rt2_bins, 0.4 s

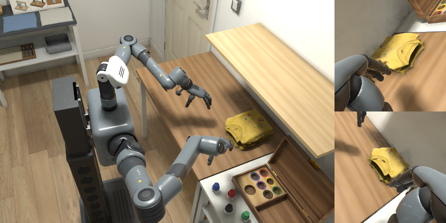R 477 -224 194, 5 3 -100, 83 56 5, 96, tips 17 -13 122, 29 104 124, 6 107 125, -18 107 121. L 518 122 154, 6 -4 -100, -94 34 -7, 96, tips 17 13 122, 29 -106 123, 6 -107 125, -18 -107 121. Base. Camera 5 -918 1300, 21 66 -72, 96 -28 3

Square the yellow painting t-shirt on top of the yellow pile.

0 128 128 128 128 128 128 0 128 128 128 128 128 128 128 128 128 128 128 128 128 128 128 128 128 128 0 128 128 128 128 128 128 128 128 128 128 128 128 93 128 128
